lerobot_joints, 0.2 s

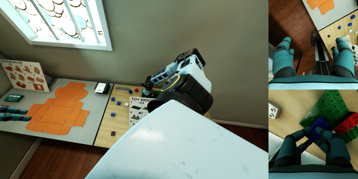R joints 25 81 -80 89 -105 36 -59, 280 -488 826, 0 -1 -100, -26 -96 1, 6, tips 20 -10 129, 19 12 130, -19 9 130, -19 -8 130. L joints 111 42 -93 100 -73 98 -31, 458 152 1266, 0 0 -100, 0 -100 0, 112, tips 19 66 131, 19 -66 131, -19 -66 131, -19 66 131. Torso joints 872. Base. Head -52 54. Camera 98 -59 1563, 36 -46 -81, -79 -62 0
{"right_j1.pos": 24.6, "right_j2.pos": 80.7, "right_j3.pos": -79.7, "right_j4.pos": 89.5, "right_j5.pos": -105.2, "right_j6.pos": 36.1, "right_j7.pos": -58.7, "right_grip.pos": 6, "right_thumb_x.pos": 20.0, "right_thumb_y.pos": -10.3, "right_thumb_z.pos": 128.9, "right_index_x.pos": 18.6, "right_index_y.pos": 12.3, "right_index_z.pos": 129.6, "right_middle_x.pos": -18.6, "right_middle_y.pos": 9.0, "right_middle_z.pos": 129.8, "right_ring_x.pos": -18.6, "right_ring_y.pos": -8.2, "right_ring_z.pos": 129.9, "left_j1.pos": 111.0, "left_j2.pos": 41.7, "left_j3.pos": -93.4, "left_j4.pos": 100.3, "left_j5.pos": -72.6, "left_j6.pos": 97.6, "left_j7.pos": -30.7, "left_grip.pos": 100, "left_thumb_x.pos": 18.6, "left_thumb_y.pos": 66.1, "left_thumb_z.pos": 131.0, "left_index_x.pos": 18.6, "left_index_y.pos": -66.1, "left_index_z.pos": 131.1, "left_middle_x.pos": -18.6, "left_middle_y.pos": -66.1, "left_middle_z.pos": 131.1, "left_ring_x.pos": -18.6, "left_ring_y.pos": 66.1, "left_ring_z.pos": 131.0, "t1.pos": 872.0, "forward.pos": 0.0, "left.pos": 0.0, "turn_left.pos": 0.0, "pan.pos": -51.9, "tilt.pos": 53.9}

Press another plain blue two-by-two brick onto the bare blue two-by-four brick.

{"right_j1.pos": 24.6, "right_j2.pos": 80.8, "right_j3.pos": -79.7, "right_j4.pos": 89.6, "right_j5.pos": -105.2, "right_j6.pos": 36.1, "right_j7.pos": -58.7, "right_grip.pos": 10, "right_thumb_x.pos": 20.2, "right_thumb_y.pos": -13.7, "right_thumb_z.pos": 129.2, "right_index_x.pos": 18.6, "right_index_y.pos": 15.5, "right_index_z.pos": 129.8, "right_middle_x.pos": -18.6, "right_middle_y.pos": 12.7, "right_middle_z.pos": 130.0, "right_ring_x.pos": -18.6, "right_ring_y.pos": -11.7, "right_ring_z.pos": 130.3, "left_j1.pos": 111.0, "left_j2.pos": 41.7, "left_j3.pos": -93.4, "left_j4.pos": 100.3, "left_j5.pos": -72.6, "left_j6.pos": 97.6, "left_j7.pos": -30.7, "left_grip.pos": 100, "left_thumb_x.pos": 18.6, "left_thumb_y.pos": 66.1, "left_thumb_z.pos": 131.0, "left_index_x.pos": 18.6, "left_index_y.pos": -66.1, "left_index_z.pos": 131.1, "left_middle_x.pos": -18.6, "left_middle_y.pos": -66.1, "left_middle_z.pos": 131.1, "left_ring_x.pos": -18.6, "left_ring_y.pos": 66.1, "left_ring_z.pos": 131.0, "t1.pos": 872.1, "forward.pos": 0.0, "left.pos": 0.0, "turn_left.pos": 0.0, "pan.pos": -51.8, "tilt.pos": 53.9}
